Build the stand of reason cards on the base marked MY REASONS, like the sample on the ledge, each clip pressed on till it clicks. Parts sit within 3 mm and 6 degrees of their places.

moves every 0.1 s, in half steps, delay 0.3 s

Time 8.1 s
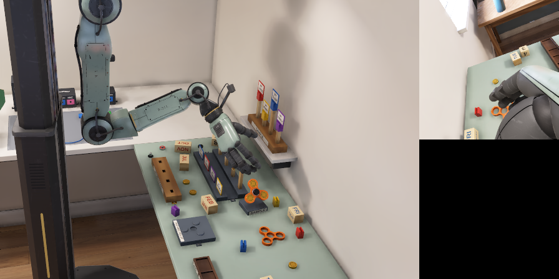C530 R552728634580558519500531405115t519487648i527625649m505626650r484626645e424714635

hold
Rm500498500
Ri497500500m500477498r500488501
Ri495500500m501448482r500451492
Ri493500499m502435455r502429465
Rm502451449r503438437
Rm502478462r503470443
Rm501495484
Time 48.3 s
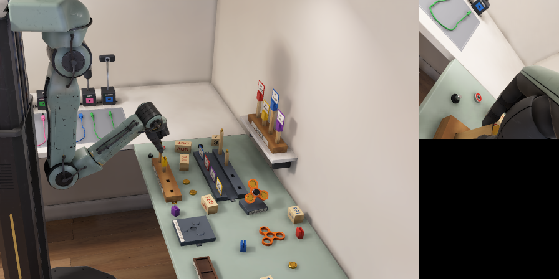C530 R471766695530594513485491598004t519540648i522572650m508554576r487552567e394755628

Rt501496500i500504500
Ri500503500
Rt500499500i499502500m500499506r500498505
Ri499501500m500499507r500499506
R500498500t500499500i499502500r500499508
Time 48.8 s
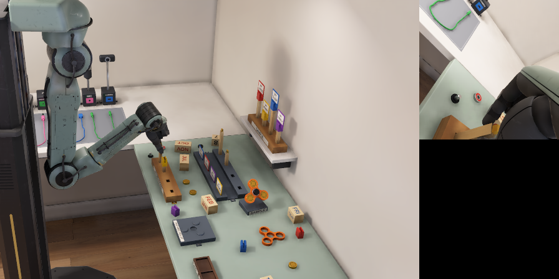C530 R471766695530594513485491598009t520536648i522575650m508554576r487552567e394755628

R496492499t499497500i499504500m500497505r500499507
R494482498m500498505
R491468496r500498504
R489458491m500500503
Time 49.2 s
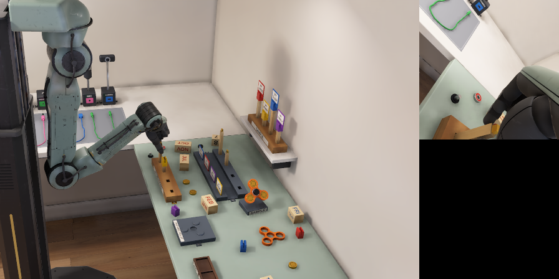C530 R471766695530594513485491598011t520535648i521578650m508552583r487550575e395755628

R510458478500502500500m500501502
R536464464499508502500t500498501i499501500
R564478451499516502500m500501502
R582490442499520502500t500498500i500501500m500501502
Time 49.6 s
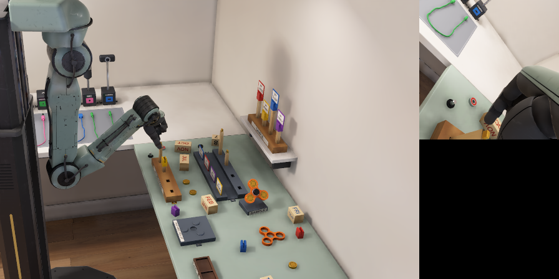C530 R469759694530594513486491599014t519533648i520581650m508551587r487548579e396755629

R589496439499524502500
R590498440500528500500
R592500439500530500500
R592500439499532502500
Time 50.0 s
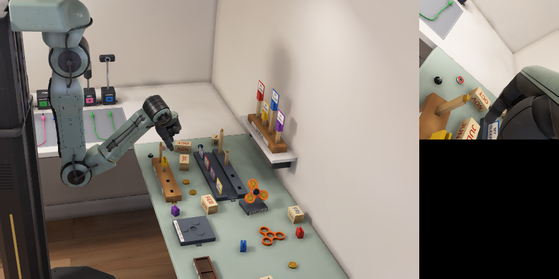C530 R484754682530595510498490600017t519531649i520582650m508552589r487548579e405755633

R590500440497534501500
R590500440498534499500
R590498440498536499500
R590498440500536500500
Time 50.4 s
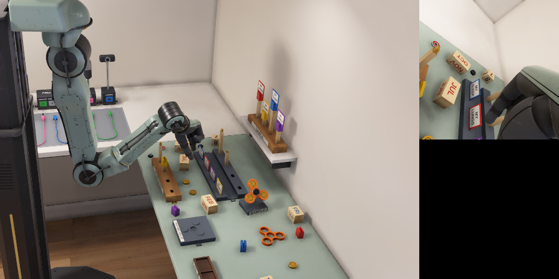C530 R504754668530595504520490597018t519530648i520582650m508552590r487548579e417755634

R593500440500538500500
R593500440498538499500
R590500440498538499500
R590500440500538500500
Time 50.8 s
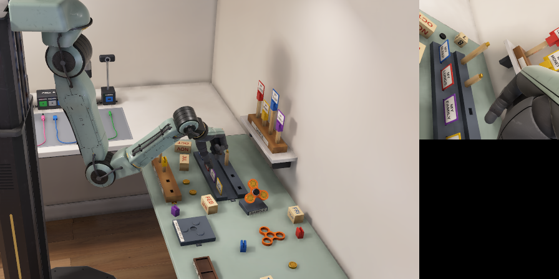C530 R523754655529596496545490589018t519530648i520582650m508552590r487548579e428753632

R592498439500538500500
R593498440498536499500
R592500441498536499500
R593500440498536499500
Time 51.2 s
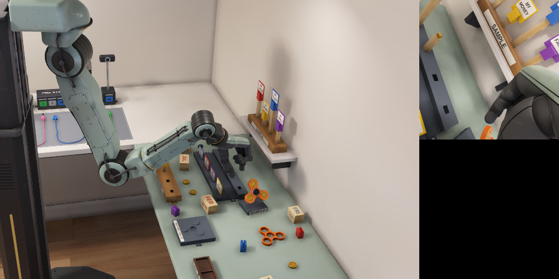C530 R543754641525596488569491572018t519530648i520582650m508552590r487548579e440750630

R593498440498534499500
R592498441498534499500
R590502440498532499500
R590506440498530499500
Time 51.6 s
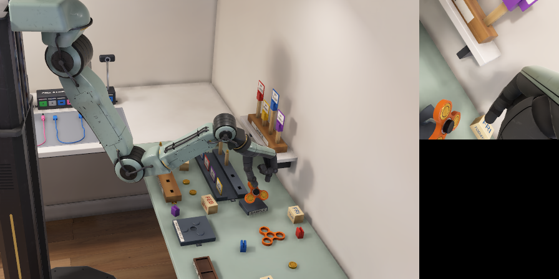C530 R563754627520596482585492552018t519530648i520582650m508552590r487548579e453744627

R585522441498528499500
R577542443498524499500
R552564455499520497500
R527578470499516497500
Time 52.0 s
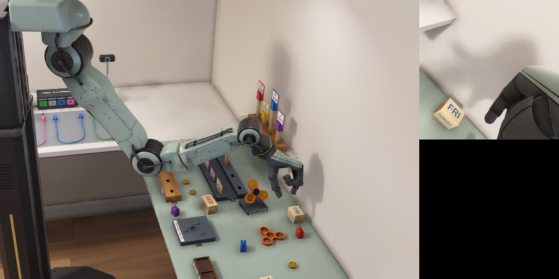C530 R582755614514597478595493530018t519530648i520582650m508552590r487548579e467735624

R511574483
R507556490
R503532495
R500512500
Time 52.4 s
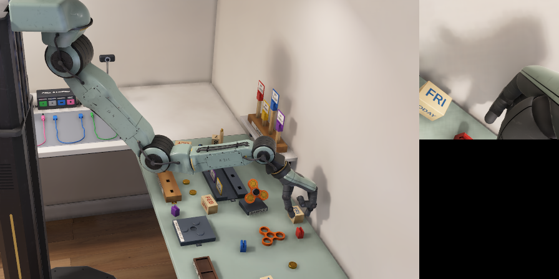C530 R592769604510597477598494517018t519530648i520582650m508552590r487548579e474729622

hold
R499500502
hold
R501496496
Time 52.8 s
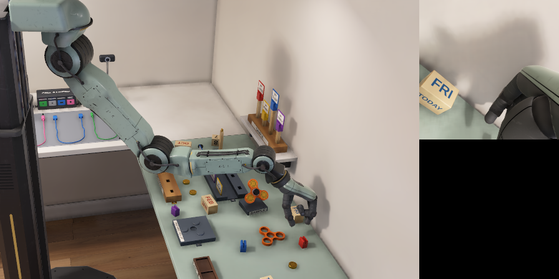C530 R593775603511597476598493517018t519530648i520582650m508552590r487548579e473730622

R501484484500496500500
R502476468500488500500
R502486446500480500500
R503502437500478500500
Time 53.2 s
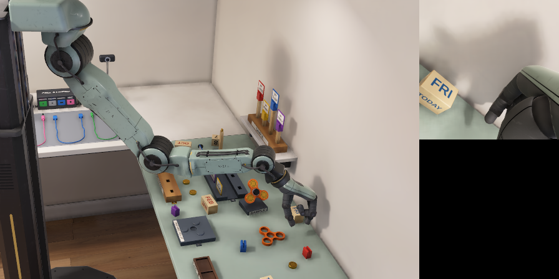C530 R593774603511596476598493517018t519530648i520582650m508552590r487548579e473730622

R505516453500484500500
R505522474500492500500
R501514491
R500504500
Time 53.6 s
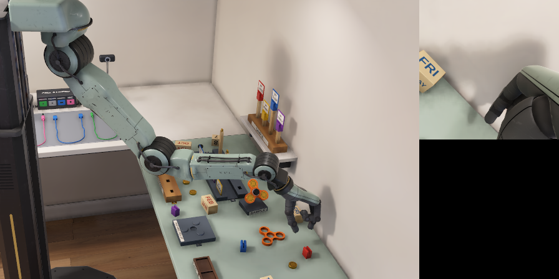C530 R594773591514596478595493531018t519530648i520582650m508552590r487548579e476726613

hold
hold
R499492483492500497500
R498486467483500493500
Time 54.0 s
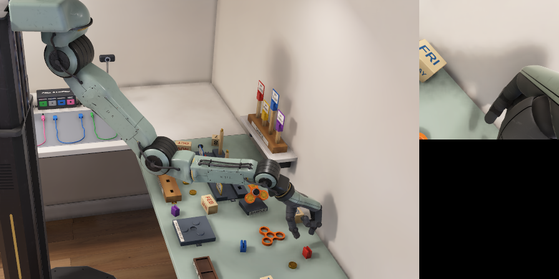C530 R594775590515596478594493532018t519530648i520582650m508552590r487548579e476725612

R497496464484502492500
R501512469489502495500
R503512481
hold
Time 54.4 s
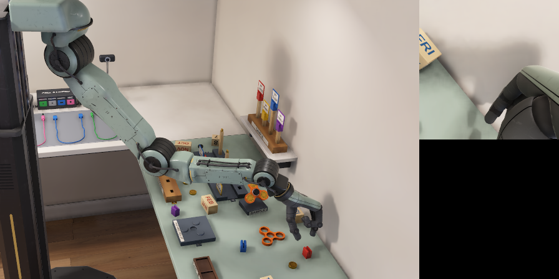C530 R594773585518594470594493533018t519530648i520582650m508552590r487548579e475726612

hold
hold
hold
hold
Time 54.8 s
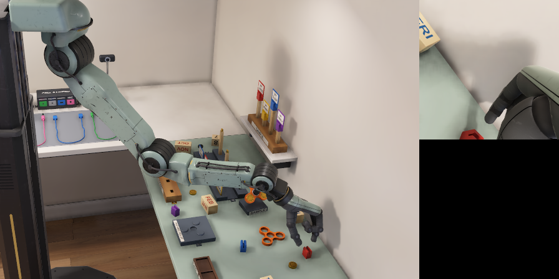C530 R594775581519593467594492532018t519530648i520582650m508552590r487548579e474726612

R503516495
R507530490t500501500i500498500
R508532488t500505500i500494500
R505528489
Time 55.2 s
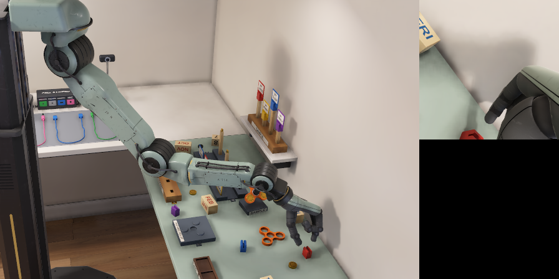C530 R594775581519593467594492532018t519530648i520582650m508552590r487548579e474726612

R503522492i500494500
R502514497t500504500i501494500
R501506498i501494500
R500502500t500503500i501494500
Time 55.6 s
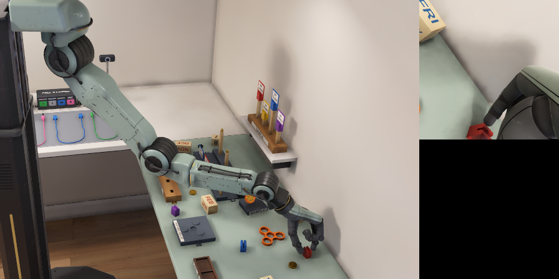C530 R596783579519593467594493532010t519535648i521576650m508552590r487548579e476724610

Rt500504500i501494500
Rt501507498i501492497m500500499r500500499
Rt502515495i503485494m500500496r500500497
R500492500t503522492i504479491r500500496
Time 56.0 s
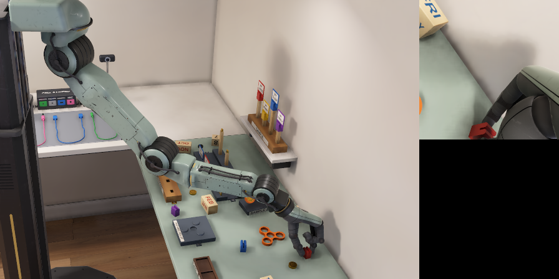C530 R596784578519593467594492532006t519537649i521571651m508552590r487548579e477724610

R500482500m500500496
R500474500t502521493m500500496r500500496
R500474500i502479492m500500496
R500482500m500500496r500500497
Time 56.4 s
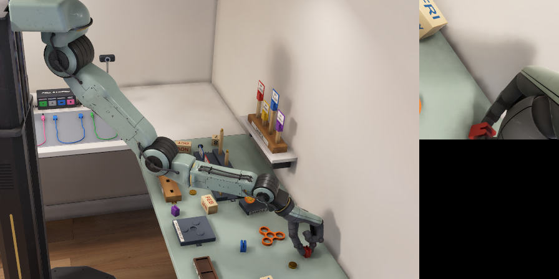C530 R596782578519593467594492532003t520539648i523570650m508552586r487548576e477724610

R500494500t504521494m500500496r500501497
hold
Rt504521493m500500496r500501497
R500496500
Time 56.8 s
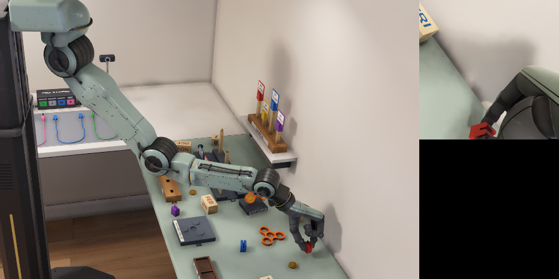C530 R596778578519593467594492532003t519539648i523570650m508552581r487548573e476724610

R499472502m500501497r500501498
R496450507
R478454529
R460468553500502500500t504520493m500501499r500502499
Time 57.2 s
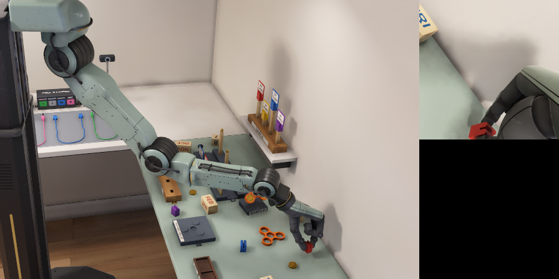C530 R596777578519593467594492532003t519539648i523570650m508552577r487549569e476724610

R447480568500504500500
R441486578500504500500
R438492579500504500500
R442496576
